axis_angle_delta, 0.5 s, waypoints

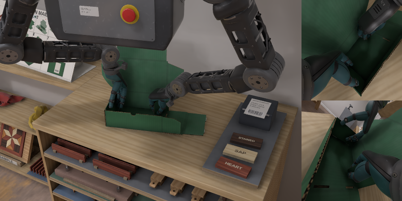R 334 -13 18, 20 5 -98, 34 93 12, 0, tips 17 44 123, 19 57 126, 4 53 124, -12 49 120. L 265 147 73, -51 11 -85, -83 22 52, 58, tips 16 -19 127, 20 -89 128, 5 -95 126, -9 -101 121. Base. Camera -904 -357 897, 81 24 -54, 28 -96 -2

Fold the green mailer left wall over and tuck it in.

right position: -0.4 -0.5 -1.8; rotation: -0.82 0.57 -0.08 2.0; thumb: 0.0 1.7 -0.7; index: 0.1 -1.5 -0.6; middle: 0.1 -0.5 -0.2; ring: 0.0 0.1 0.0
left position: 0.3 0.7 -0.2; rotation: 0.81 0.19 -0.55 1.7; gripper: 8.1; thumb: -0.1 2.1 -0.3; index: 0.1 -0.6 -0.3; middle: -0.1 0.0 -0.1; ring: -0.3 0.8 0.1
base: 0.0 0.0 0.0
